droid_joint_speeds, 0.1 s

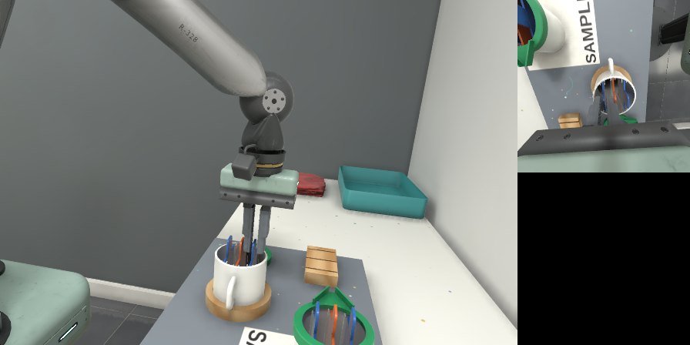R joints -32 12 -6 115 2 54 -64, 420 192 956, 0 0 -100, -100 1 0, 10. Torso joints 448. Camera 495 -297 1200, -15 96 -25, 98 17 8

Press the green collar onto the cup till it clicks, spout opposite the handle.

[-0.05, -0.13, -0.02, -0.15, -0.02, 0.27, 0.35, 0.91, 0.000]
